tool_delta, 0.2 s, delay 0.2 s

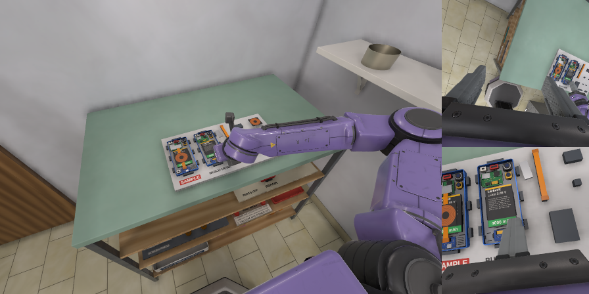R 5 487 415, -24 79 56, 92 0 39, 0. L -485 145 217, 6 94 32, 82 -23 52, 94. Base. Head -22 48. Camera 529, 0 74 67, 100 0 0

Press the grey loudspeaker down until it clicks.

R497500505500500500501
